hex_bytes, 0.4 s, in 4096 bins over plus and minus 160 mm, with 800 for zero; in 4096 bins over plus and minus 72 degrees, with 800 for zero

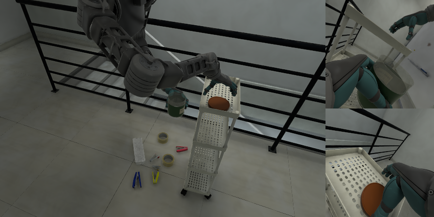R 293 606 823, 0 100 9, 99 -1 15, 96, tips 15 -22 117, 21 116 118, 4 117 119, -13 117 116. L 107 765 908, 0 36 -93, -100 5 2, 92, tips 14 10 123, 21 -101 126, 4 -93 126, -13 -96 122. Base. Camera 1491, 2 66 75, 100 -3 0

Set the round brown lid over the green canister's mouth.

7998458D57F77DB816000800800800800800800800800800800800800800800800800800800324800800800800800800800800800800800800800800800
